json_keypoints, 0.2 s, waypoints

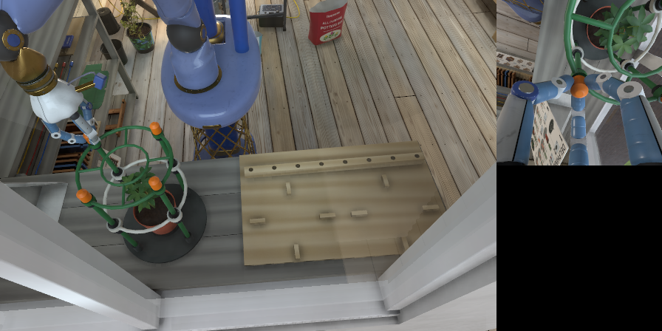R 456 -185 334, 2 7 -100, 98 -17 1, 14, tips 0 -16 146, 14 7 146, -12 5 145. Base. Camera 918 180 887, -54 -3 -84, 5 100 -7
{"arm": {"points": [453.7, -194.2, 453.7, 439.5, -182.4, 334.0, 472.5, -188.2, 334.2], "thumb": [0.0, -15.8, 145.5], "index": [13.8, 7.5, 145.7], "middle": [-11.9, 5.1, 144.6]}, "base": [0.0, 0.0, 0.000]}

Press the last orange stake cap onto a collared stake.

{"arm": {"points": [453.7, -194.3, 449.3, 446.2, -183.5, 329.6, 465.9, -187.0, 329.7], "thumb": [0.0, -2.4, 138.7], "index": [-4.3, -2.9, 134.6], "middle": [4.7, -2.9, 134.5]}, "base": [0.0, -0.2, 0.000]}
